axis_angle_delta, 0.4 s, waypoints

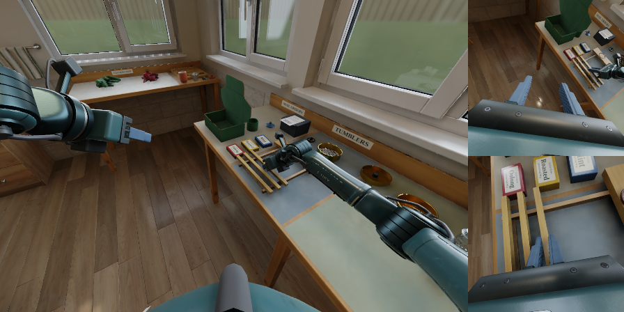R 655 -142 826, 54 30 -79, 49 -87 0, 12. L 445 230 1108, 73 -14 -67, -18 -98 0, 56. Base. Head 0 39. Camera 115 0 1317, 78 0 -63, 0 -100 0

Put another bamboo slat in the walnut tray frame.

right position: -1.1 -0.9 5.3; rotation: 0.05 -0.99 -0.16 0.1; gripper: 0.0
left position: 0.0 0.0 0.0; rotation: -0.18 0.15 0.97 0.2
base: 0.0 0.0 0.0
head: 0.9 0.0
